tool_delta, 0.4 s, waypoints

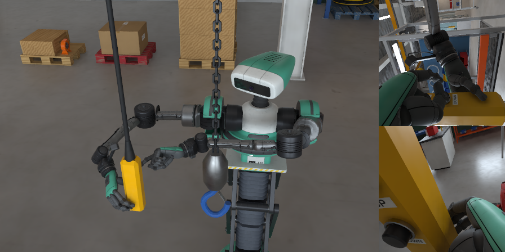R -234 981 1053, 79 59 -17, -23 3 -97, 56, tips 15 10 124, 21 80 126, 4 81 125, -12 79 122, -28 80 109. L -158 907 1107, -47 45 -76, 88 34 -34, 0, tips 33 -78 94, 29 -110 121, 6 -41 64, -10 -38 58, -22 -38 55. Camera 2235, -1 53 85, 100 3 0

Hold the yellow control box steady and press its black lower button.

R502500507500500500479t504543489i499479496m500486497r500496499l500498500 L495501503500501500500t500500500i500500500m500501500r500500500l500500500
